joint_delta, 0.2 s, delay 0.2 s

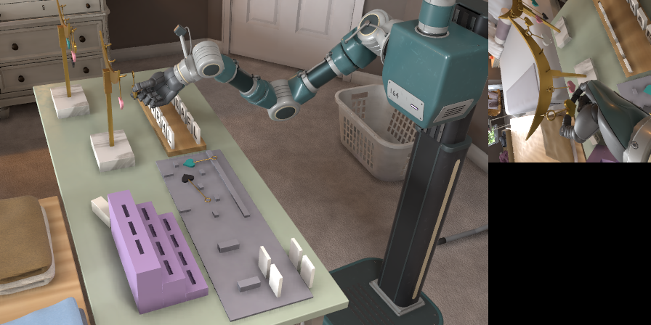R joints 36 25 -5 97 2 -82 153, 698 -352 1032, 98 6 -16, -8 -68 -73, 16, tips 18 26 106, 18 68 108, 7 45 64, -10 43 57, -22 41 52. Torso joints 676. Base. Camera 1089 936 1786, -40 -70 -59, -88 47 5

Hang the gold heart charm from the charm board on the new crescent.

R502477509484462525499485t500504499i501495498m500500499r500500500l500500500 B500500500
